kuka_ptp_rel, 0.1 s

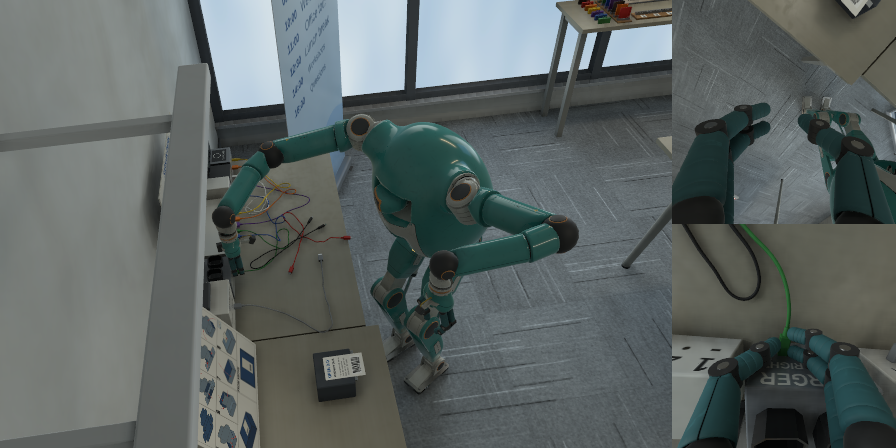R joints 82 56 -63 69 85 -81 -39, 597 -279 797, 0 6 -100, 37 93 5, 6, tips 0 -12 145, 12 12 146, -12 11 147. L joints 84 115 -60 122 -68 82 -60, 359 405 986, 1 -5 -100, 1 -100 5, 30, tips 0 24 145, 12 -23 146, -12 -23 146. Torso joints 431. Base. Camera 1141 1067 2312, -43 -59 -69, -78 62 -5

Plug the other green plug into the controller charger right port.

R: PTP_REL {A1 0.00, A2 0.03, A3 -0.01, A4 0.10, A5 -0.01, A6 0.00, A7 0.07}
R: GRIP(0.0)
L: PTP_REL {A1 -0.01, A2 0.07, A3 -0.03, A4 0.02, A5 0.02, A6 -0.05, A7 -0.06}
L: GRIP(30.0)
